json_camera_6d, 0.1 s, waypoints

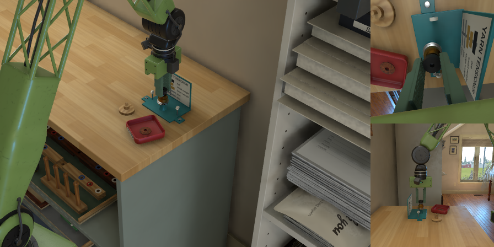R -65 -88 1797, -3 77 63, 59 -50 64, 25. Camera 1130, 3 -77 -63
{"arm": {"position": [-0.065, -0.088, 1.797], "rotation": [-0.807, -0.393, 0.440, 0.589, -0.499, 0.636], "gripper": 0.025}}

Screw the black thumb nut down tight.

{"arm": {"position": [-0.065, -0.089, 1.796], "rotation": [-0.557, -0.539, 0.631, 0.830, -0.335, 0.446], "gripper": 0.015}}
